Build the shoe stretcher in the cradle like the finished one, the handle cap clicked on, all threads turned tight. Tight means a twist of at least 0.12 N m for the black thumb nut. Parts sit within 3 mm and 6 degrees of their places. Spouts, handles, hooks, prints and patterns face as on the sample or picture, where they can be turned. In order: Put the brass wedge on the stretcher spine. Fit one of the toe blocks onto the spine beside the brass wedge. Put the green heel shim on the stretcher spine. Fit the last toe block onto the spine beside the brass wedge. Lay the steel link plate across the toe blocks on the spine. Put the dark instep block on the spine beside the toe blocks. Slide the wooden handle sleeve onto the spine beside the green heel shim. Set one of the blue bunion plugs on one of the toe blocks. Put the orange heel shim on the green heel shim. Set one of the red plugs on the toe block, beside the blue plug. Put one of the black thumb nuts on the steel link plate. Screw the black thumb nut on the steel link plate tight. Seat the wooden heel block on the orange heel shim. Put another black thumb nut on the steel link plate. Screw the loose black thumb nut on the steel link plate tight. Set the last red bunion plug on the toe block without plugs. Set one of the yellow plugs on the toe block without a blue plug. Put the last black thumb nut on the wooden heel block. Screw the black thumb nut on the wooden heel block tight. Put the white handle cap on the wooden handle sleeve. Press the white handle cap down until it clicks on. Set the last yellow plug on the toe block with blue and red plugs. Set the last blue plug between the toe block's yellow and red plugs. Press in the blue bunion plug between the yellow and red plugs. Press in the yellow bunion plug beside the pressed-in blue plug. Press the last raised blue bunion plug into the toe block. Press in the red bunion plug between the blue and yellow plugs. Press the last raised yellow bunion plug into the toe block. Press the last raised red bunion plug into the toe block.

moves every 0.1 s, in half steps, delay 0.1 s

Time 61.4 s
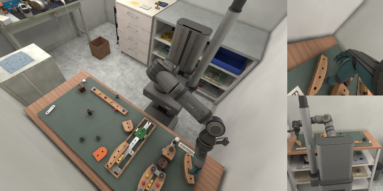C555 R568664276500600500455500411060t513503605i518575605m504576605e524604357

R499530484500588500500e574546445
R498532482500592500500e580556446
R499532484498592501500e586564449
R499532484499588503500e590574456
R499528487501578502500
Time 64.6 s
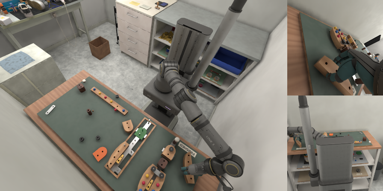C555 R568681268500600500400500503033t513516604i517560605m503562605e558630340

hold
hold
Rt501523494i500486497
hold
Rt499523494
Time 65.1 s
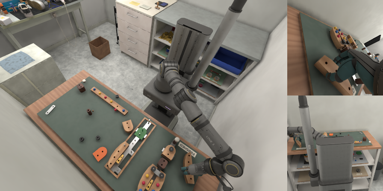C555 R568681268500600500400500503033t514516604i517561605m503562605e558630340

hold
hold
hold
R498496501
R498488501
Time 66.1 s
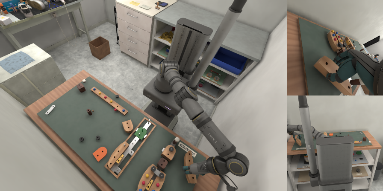C555 R567671268500600500400500501033t512516604i518560605m503562606e557625341

R454428510502456499500e408420526
R433446515502438499500e378416540
R421464518503424501500
R415482519503416501500
R416492521503414501500
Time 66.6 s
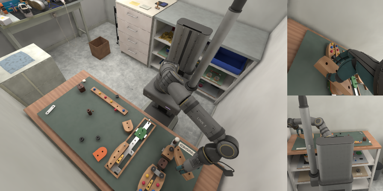C555 R555660271500600501408500460033t512516604i518560605m503562606e538610347

R414498522503414501500e392458587
R414500522501414502500e397476588
R413500523501414502500e401494586
R411498521501414502500e406512582
R410498520501414502500e407534574
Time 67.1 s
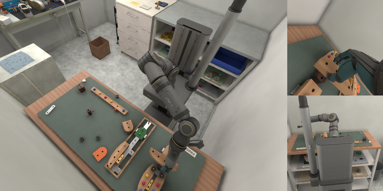C555 R536660275498600502454500411033t512516604i518560605m503562606e514601367

R412498519501414502500e411556565
R410500520499414503500e416574554
R410502520499414503500e426590541
R410508520499414503500e441596524
R412514519499414503500e458600506
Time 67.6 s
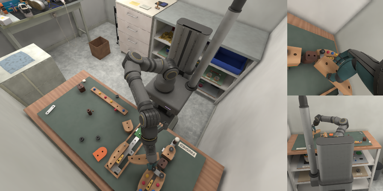C555 R516660280496600499519500402033t512516604i518560605m503562606e494614381

R415518519498414504500
R419520519497418502500
R432518516497428502500
R447516513499442503500
R465510508499462503500
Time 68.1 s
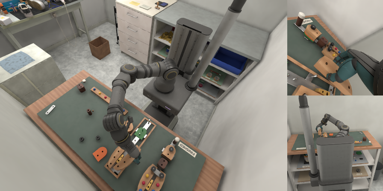C555 R498664283497600495573499431033t512516604i518560605m503562606e488632379

R480504506499478503500
hold
hold
hold
R500502500502500499500
R500504500
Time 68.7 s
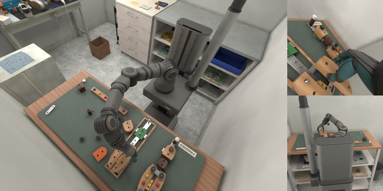C555 R495665284496600494581500442033t512516604i518560605m503562606e490634375

R499506498502500496500
R500506500502502496500
R500508500
R500508500
R500510500
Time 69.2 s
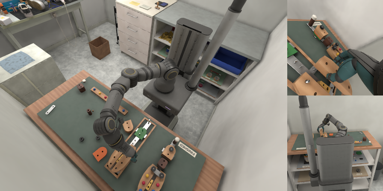C555 R495667284498600496581499441033t512516604i518560605m503562606e490635374

R500512500
R500514500
R498516501
R499518503
R499520503
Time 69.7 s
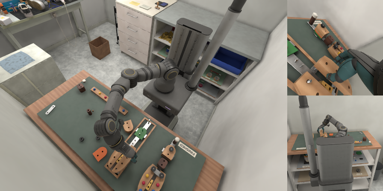C555 R495670284498600496581499441033t512516604i518560605m503562606e490636374

R498520501500502500500e497516502
R498520501500504500500
R500518500
R501512502
R501508502
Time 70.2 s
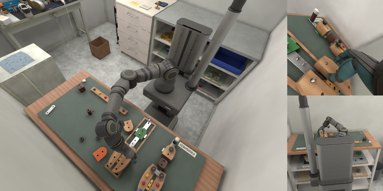C555 R495675284498600496580499440033t512516604i518560605m503562606e489639375

hold
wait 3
R501496502
R501498502
R500502500
R500504500
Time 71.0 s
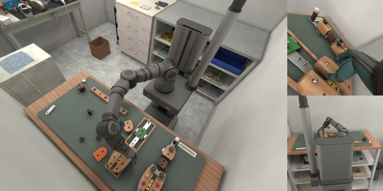C555 R495676284498600496580499440033t512516604i518560605m503562606e489639376

R500504500
R500504500
R498504501
R498506501
R498508501
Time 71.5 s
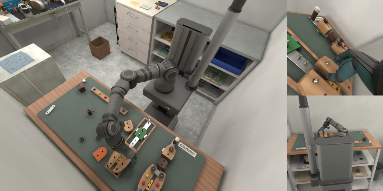C555 R495677284498600496580499440033t512516604i518560605m503562606e489640376

R500510500
R500508500
hold
hold
R500500500
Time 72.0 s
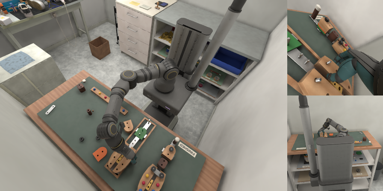C555 R495679284498600496580499440033t512516604i518560605m503562606e489641376

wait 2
Rt503517496i500490498m500493498
Rt501506499i500496499m500498499
Rt500499500i500501500m500501500
Rt499499500i500501500m500501500
Rt499499500i500502500m500502500
Rt500498500i500502500m500503500
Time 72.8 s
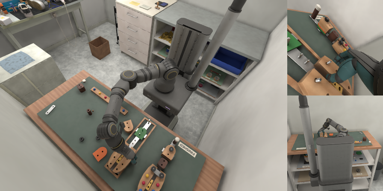C555 R495679284498600496580499440037t512514604i518562605m503564606e489641375

Rt500497500i500504500m500504500
Ri500503500m500502500
Rt500499500
Ri500501500
R499498503
R499492503
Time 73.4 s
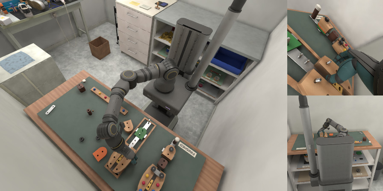C555 R495679284498600496580499440043t512511604i518566605m503567606e489641376

R498482501
R497460502500504500500
R493440504500508500500t501501500
R479426511500522500500e495466518
R461426521502536499500e491464537
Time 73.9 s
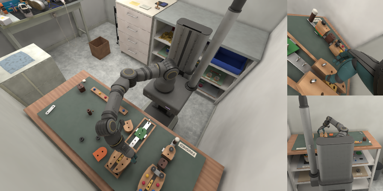C555 R494672285498600496578499437042t512512604i518566605m503567606e489637376

R441442531502556499500e484466563
R426464541502572499500e480468580
R418484546502582499500e483470587
R414494548501586497500e489470586
R413498546501586497500e497464573
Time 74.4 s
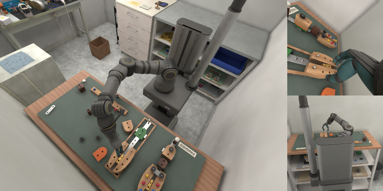C555 R480662293497600499538500408042t513512604i518566605m503567606e485630389

R413500546501586497500e505458563
R415500545501586497500e512452552
R418500546501584497500e516450540
R428498539501572497500e516458528
R442498532499558498500
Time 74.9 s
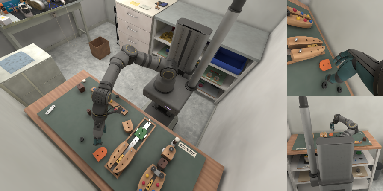C555 R460662303499600500473500404042t513512604i518566605m503567606e487620404

R464498518499538498500
R480500510500520500500
R491500504500508500500
hold
hold
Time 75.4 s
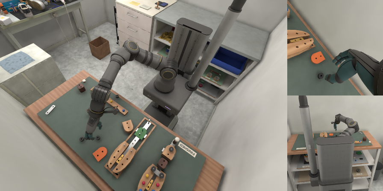C555 R454662307500600500452500412042t513512604i518566605m503567606e488616406

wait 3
R502500499
hold
R502500499
hold
hold
Ri499501500m500499499
Rt500495501i499507501m500491496
Rt500487501i497515501m501478483
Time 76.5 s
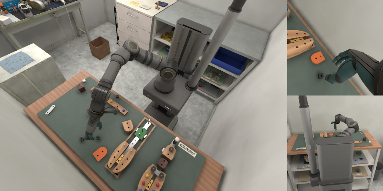C555 R454662307500600500452500412042t513512604i517567606m503566605e489615406

Rt500481500i496519499m502473468
Rt500482498i496515497m502480465
Rm501491474
hold
hold
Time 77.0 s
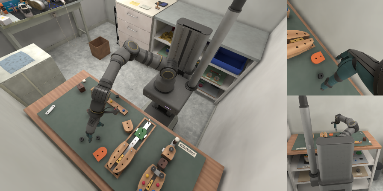C555 R454662307500600500452500412058t512491604i513587605m505537567e489615406

hold
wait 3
B500498500
B502489500
B505475500
B507460500
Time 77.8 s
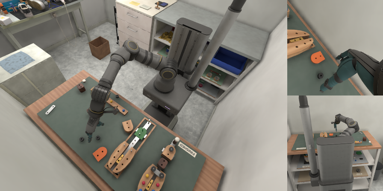C555 R452662308500600500452500412060t512489603i513587605m505536563e484615408

B509449499
B510443499
B511442500
B510445500
B509452499
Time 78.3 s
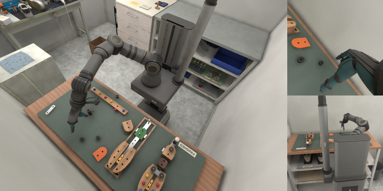C555 R428662319500600500452500413060t512489603i513587605m505536563e463615418

B507462499
B504476500
B502490500
hold
hold
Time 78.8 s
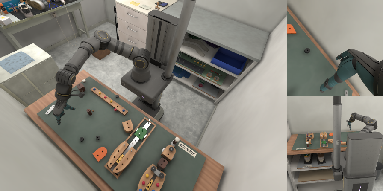C555 R412662327500600500451500413060t512489603i513587605m505536563e447615426

hold
hold
hold
hold
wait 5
R497500502500504500500t500505501i500499500
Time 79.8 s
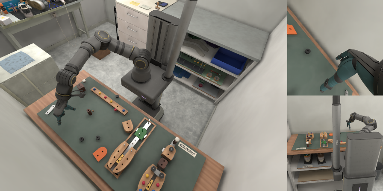C555 R413662327500600500451500413060t512489603i513587605m505536563e447615425

R492500505500508500500t501509500i500494500
R477500513500522500500t501512496i500488493
R463500520500538500500t500513489i500489491
R443500530500556500500t500512487i500490486
R430502539500572500500t500511490i500491491e513474484
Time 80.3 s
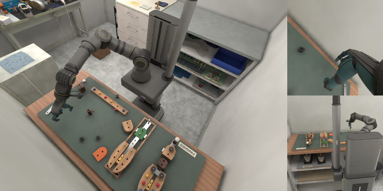C555 R408662329500600500438500422037t513505598i513573598m505536563e448613425

R421512544500582500500t501511495i501490495e510482475
R415524546500586500500t499501500i500500499m500500499e505494463
R415544546501586502500t500507498i501494498m500500498e497510454
R415560546501586502500t500503499i500497500m500500499
R417574545501586502500i500495499
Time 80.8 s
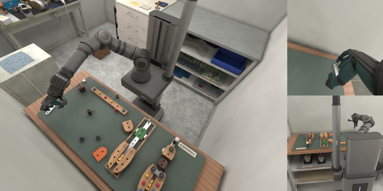C555 R390667339501600500403501474021t513516591i514563591m505536562e450610419

R419580543501582502500t500498500i500499501m500500501
R431574538501572502500t500499500i500499500
R446564530501558502500t500504499i501494498m500500499
R465546520500538500500t500500501i500499500m500500501
R482528512500520500500t501500501i500502501
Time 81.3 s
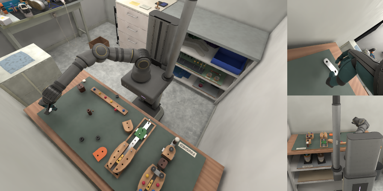C555 R373684348500600500405500533016t513519590i514557590m505536562e447624403

R492512505500508500500t500499501m500500501
hold
hold
hold
R500506500
R500512500
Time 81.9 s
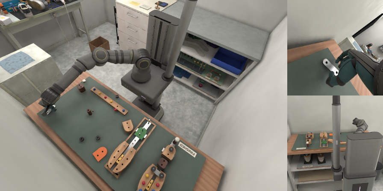C555 R372686349500600500407500536018t514518591i514561592m505536563e447626402

R499516498501500502500
R499516498
R500512500
R500508500
hold
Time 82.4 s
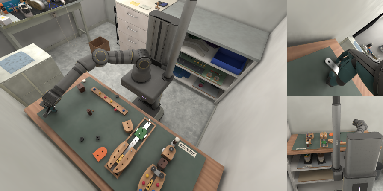C555 R372689349499600500407499536018t514518591i514561591m505536563e447627401

hold
Rt501503500i500497500
Rt501509500i501492501
Rt501505500i500498500
Rt501506498i501495498m500500498
Rt500508496i501491496m500500497
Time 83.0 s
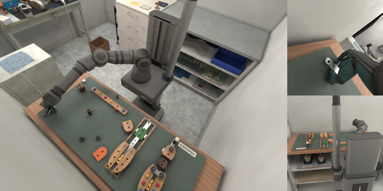C555 R372689349499600500407499536011t514523591i514557592m505536563e447627401

Rt501509496i502490496
Rt501508497i501492497m500500497
Rt501509497i501491497m500500497
Rt501509497
Rt501510496i502490496m500500497
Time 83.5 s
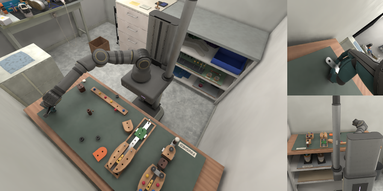C555 R372689349499600500407499536008t514526589i515555590m505536558e447627401

Ri502489496
hold
Rm500500498
R500498500
R502492499
R508476497500498500500m500501498e499490510
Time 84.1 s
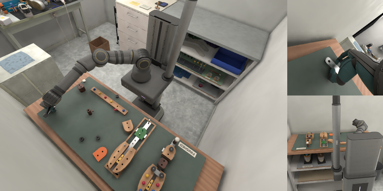C555 R372689349500600500407500536007t515525590i515554591m505536554e447627401

R519456492500494500500
R543438482500486500500
R569426470500478500500
R594428458500470500500
R612440449500466500500e522434531
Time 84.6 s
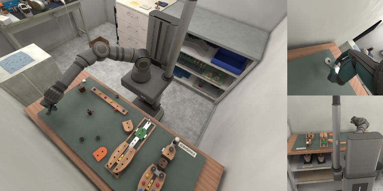C555 R381677345499600500404499527008t515525590i515554591m505537553e448620405

R623460444502462499500e522446524
R628478443501460497500e521458517
R629490442501460497500e522464507
R629496442499460498500e520472501
R629498442499460498500e517476494
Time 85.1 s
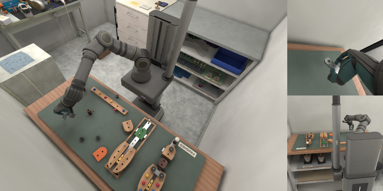C555 R409671332499600500400499497008t515525590i515554591m505537553e453607410

R628500443500460500500e516482487
R628498443500460500500e516486480
R627500441499460498500e515492476
R627498441501460497500e516494470
R626500444501460497500e516498466
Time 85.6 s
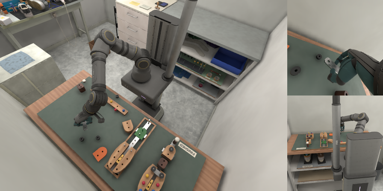C555 R438671319499600500406499466008t515525590i515554591m505537553e457603407

R628498443500460500500e515500461
R628500443500460500500e517504456
R628500443500460500500e518508450
R625500443499460498500e521512448
R623502444499462498500e524514446
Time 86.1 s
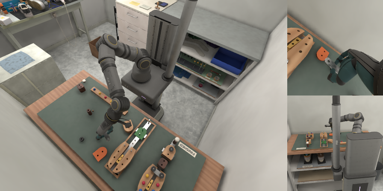C555 R467671306499600500421499438008t515525590i515554591m505537553e461603397

R618504447499462498500e526516445
R602506455500468500500e525516450
R580508465500474500500e520516458
R551506476499484498500
R528504489499490498500
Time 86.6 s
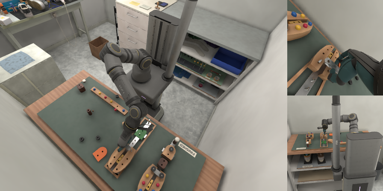C555 R490672295499600500439499421008t515525590i515554591m505537553e467607386

hold
R502500499
hold
hold
R498498501
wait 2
R497498502
hold
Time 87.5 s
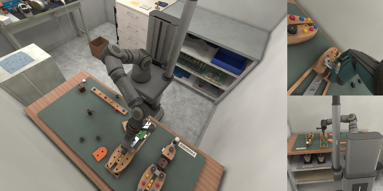C555 R493672294500600500441500419008t515525590i515554591m505537553e468608384

hold
hold
R498502501499502498500
R497506499495502496500
R497508499494504494500
R497508499494504494500
